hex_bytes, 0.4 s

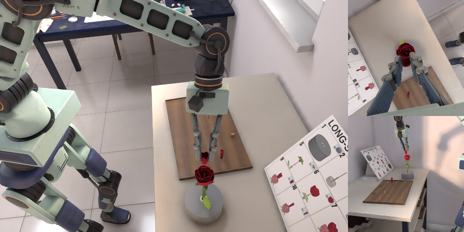R 39 556 388, -6 93 -38, -99 0 15, 19. Base. Camera 1629, -6 73 68, 100 8 0

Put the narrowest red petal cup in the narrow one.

8BD7ED8D8800800800E6F800800800
